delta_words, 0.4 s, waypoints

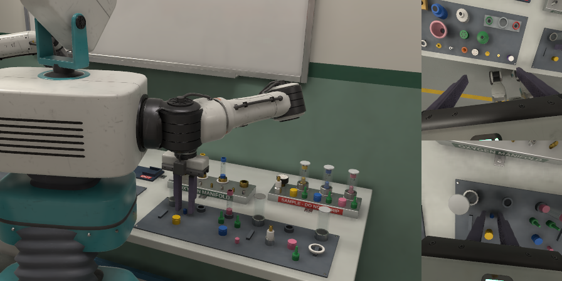R -58 648 1209, 0 100 0, 92 0 -39, 31. L -405 428 1228, 0 100 0, 100 0 -9, 128. Base. Camera 1435, 1 34 94, 100 -3 0

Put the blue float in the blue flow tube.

R down 1 tipaway 0 close 22 L right 0 B499500500
